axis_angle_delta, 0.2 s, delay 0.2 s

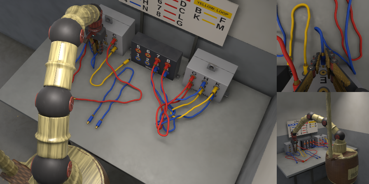R 696 287 67, 1 0 -100, -3 100 0, 15. Base. Camera -112 -385 1450, 44 23 -87, 50 -86 2

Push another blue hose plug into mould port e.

position: 1.0 0.0 -0.9; rotation: -0.01 0.98 0.18 0.5; gripper: 0.0
base: 0.0 0.0 0.0
